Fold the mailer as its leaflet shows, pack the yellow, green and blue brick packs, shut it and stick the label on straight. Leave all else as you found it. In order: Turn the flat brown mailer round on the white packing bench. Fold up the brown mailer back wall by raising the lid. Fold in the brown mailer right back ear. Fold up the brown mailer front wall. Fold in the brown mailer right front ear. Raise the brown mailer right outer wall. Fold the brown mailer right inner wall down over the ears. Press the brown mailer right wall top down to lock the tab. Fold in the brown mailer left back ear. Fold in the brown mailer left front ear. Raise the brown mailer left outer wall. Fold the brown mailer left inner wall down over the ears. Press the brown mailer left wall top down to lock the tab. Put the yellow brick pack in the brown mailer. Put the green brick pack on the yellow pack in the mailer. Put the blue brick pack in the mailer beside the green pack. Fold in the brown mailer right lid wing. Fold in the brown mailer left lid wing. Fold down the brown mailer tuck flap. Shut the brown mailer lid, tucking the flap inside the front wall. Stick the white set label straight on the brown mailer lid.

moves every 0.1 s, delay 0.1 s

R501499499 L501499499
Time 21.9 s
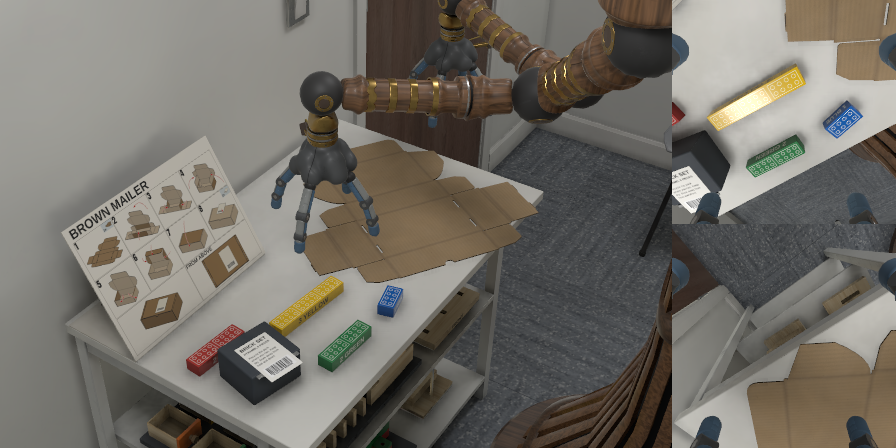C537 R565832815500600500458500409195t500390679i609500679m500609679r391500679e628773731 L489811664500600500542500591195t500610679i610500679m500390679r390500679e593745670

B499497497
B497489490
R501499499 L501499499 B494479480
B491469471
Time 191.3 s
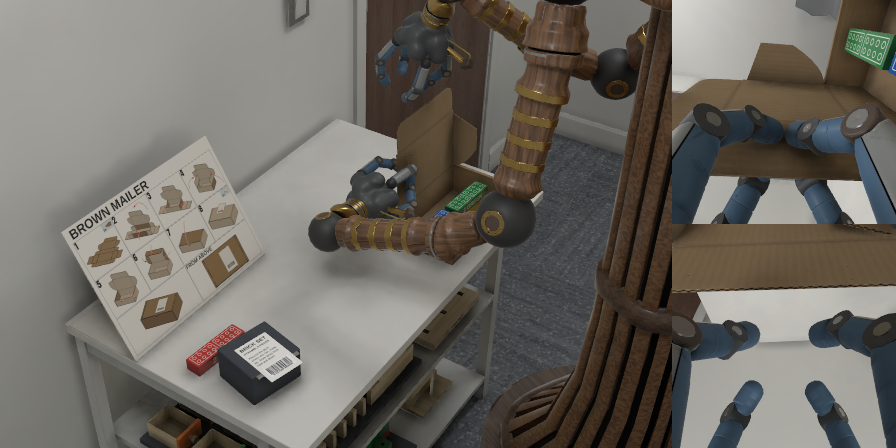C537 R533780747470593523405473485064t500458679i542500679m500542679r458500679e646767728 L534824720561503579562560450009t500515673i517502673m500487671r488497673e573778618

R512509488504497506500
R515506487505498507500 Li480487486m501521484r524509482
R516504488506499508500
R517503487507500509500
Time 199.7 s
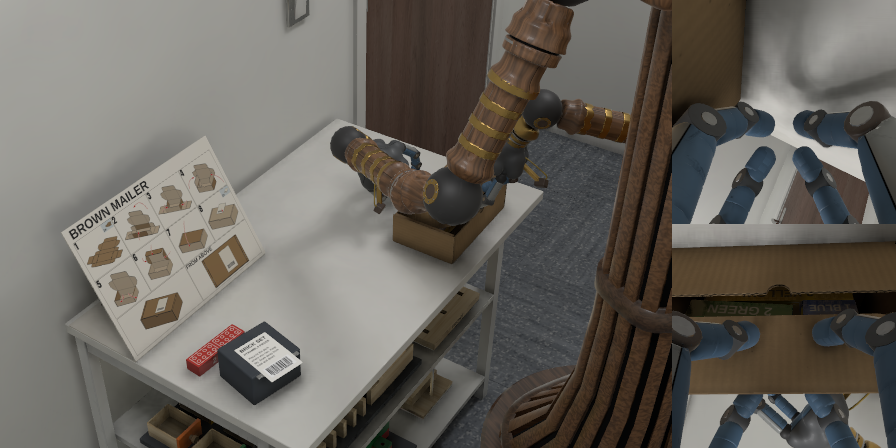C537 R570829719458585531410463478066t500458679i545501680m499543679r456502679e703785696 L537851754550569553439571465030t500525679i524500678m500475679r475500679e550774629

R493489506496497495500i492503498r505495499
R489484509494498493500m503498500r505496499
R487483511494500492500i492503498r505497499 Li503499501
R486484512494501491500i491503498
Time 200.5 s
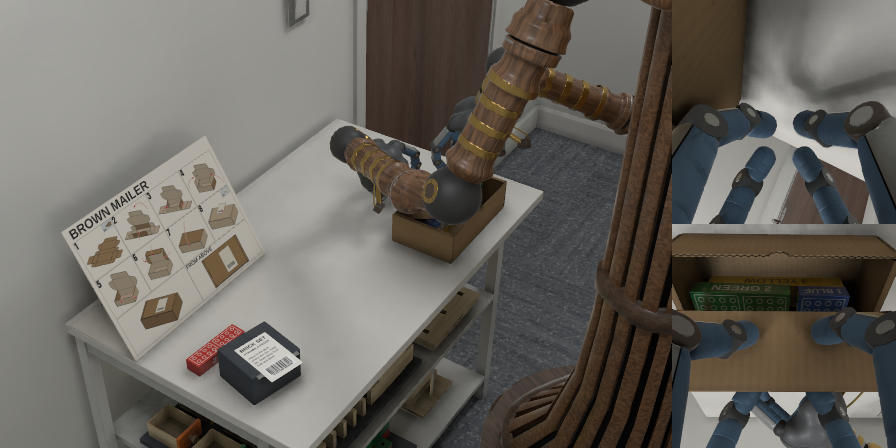C537 R562818724478596514404481479065t500457679i545500679m502541679r460498678e675782713 L536851754550569552439571465030t500525679i523500678m500475679r475500679e549774629

R487486512i488504497m499501500 Li507499502
R488487511502501502500m499501500r500501500
R489486511504501505500i488503497
R493482508506501507500i488502497 Li507498502
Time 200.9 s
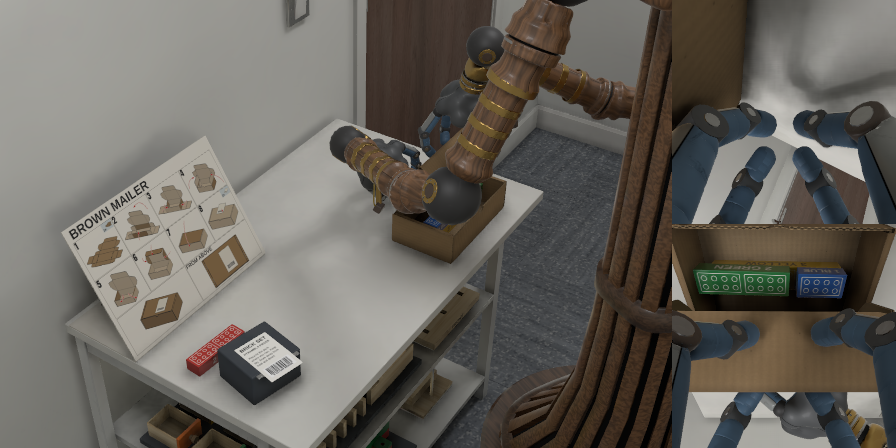C537 R557811727479597513404482479065t500458679i544501679m500543679r459500679e669780717 L536851754550569552439571465030t500525679i523500679m500475679r475500679e549774629

R499476503507501508500r501499500
R503472499506501508500r500499500 Li505499501
R504472497506501508500t500499500i506498502r498500500 Li502500500
R508473496506501507500t500494500i515498502m500506500r492500500
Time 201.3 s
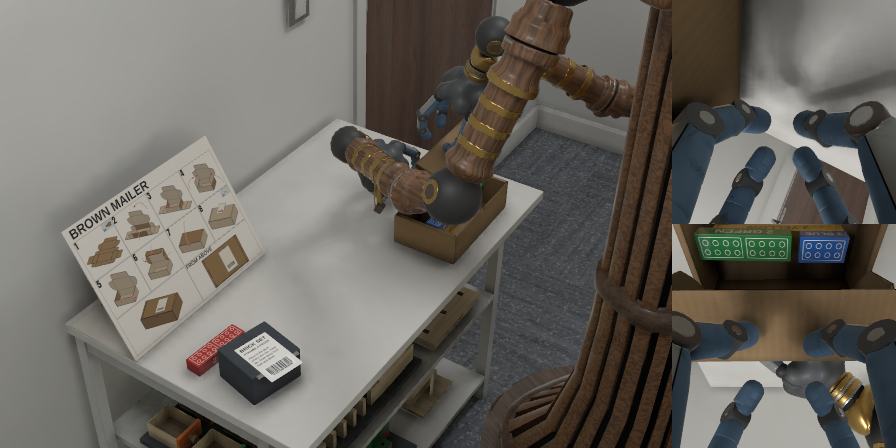C537 R556800729469593520406473478065t500458679i533503676m500543679r459499679e672781715 L537851754550569553439571465030t500525679i530499680m500475679r475500679e550774629

R515475493505500507500t500493500i515498502 Li499500499
R526484489503500505500t500495500 Li498500499
R538495484 Li496501499
R545502482
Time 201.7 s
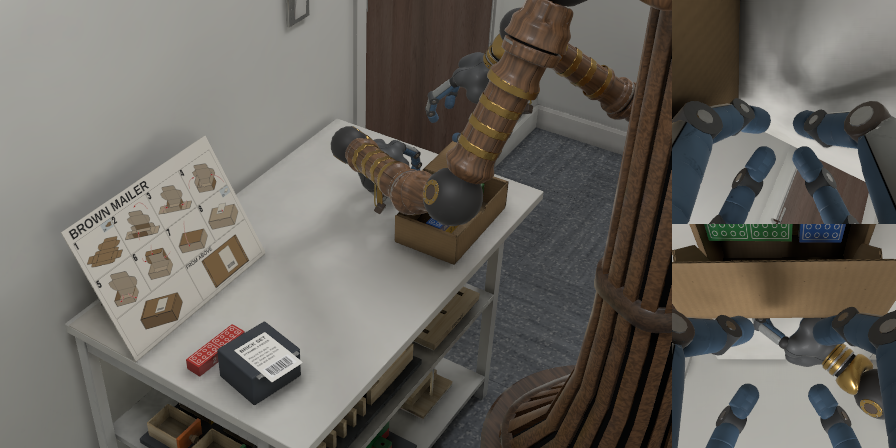C537 R564792726461588525409467476077t500451679i548501679m500548679r452499679e683783708 L537851754549569553439571465030t500525679i528499679m500475679r475500679e550774629

R547504481
R544511483
R539521485500500498500 Li499500500
R528532490499500497500
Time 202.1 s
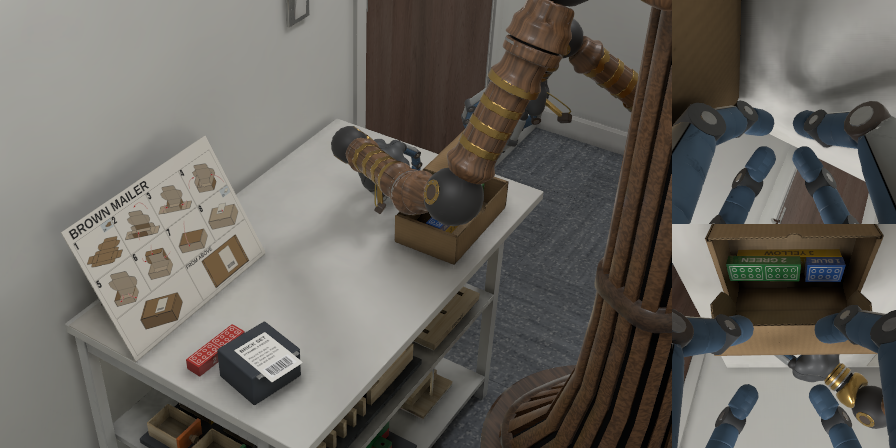C537 R583796719461588525409466476078t500451679i548500679m500549679r451499679e703785696 L537851754549569553439571465030t500525679i525500679m500475679r475500679e550774629

R516542496498500497500
R509547500498500497500
R507547500498500497500
R506532499
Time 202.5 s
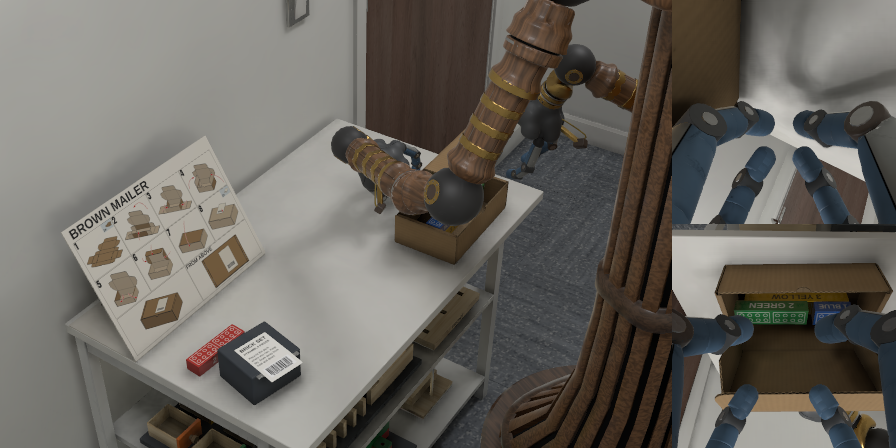C537 R589817717466591523407471477078t500451679i548500679m500549679r451499679e713783690 L537851754549569553439571465030t500525679i525500679m500475679r475500679e550774629

R504513500
hold
hold
hold
